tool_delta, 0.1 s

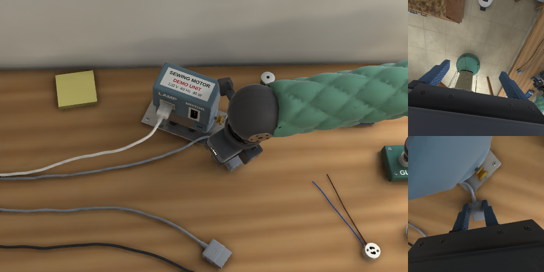R 104 930 460, -10 98 15, 81 0 58, 29. L -97 392 -300, 0 100 0, -7 0 100, 110. Camera 954, 6 88 47, 100 -6 0

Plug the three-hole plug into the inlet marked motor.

R490496478494500492471 L499499500500500500500
